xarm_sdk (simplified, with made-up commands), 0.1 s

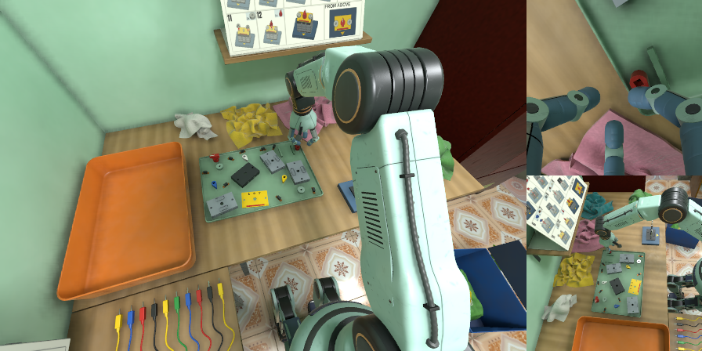R 574 -58 48, 1 -20 -98, 81 57 -11, 30, tips 0 -23 146, 20 11 147, -20 11 147. Base. Camera 47 197 633, 55 -10 -83, -18 -98 0
arm.set_servo_cartesian([573.9, -58.1, 48.2, -173.8, 9.9, 126.1])
arm.set_gripper_position(177)
arm.move_thumb(0.0, -22.9, 146.4)
arm.move_index(19.6, 11.3, 146.6)
arm.move_middle(-19.8, 11.3, 146.7)
base.move(0.0, 0.0, 0.0)

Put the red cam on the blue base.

arm.set_servo_cartesian([572.9, -57.9, 35.2, -173.8, 9.9, 126.0])
arm.set_gripper_position(178)
arm.move_thumb(0.0, -23.0, 146.4)
arm.move_index(19.9, 11.5, 146.8)
arm.move_middle(-19.6, 11.8, 146.9)
base.move(-0.1, -0.2, 0.0)
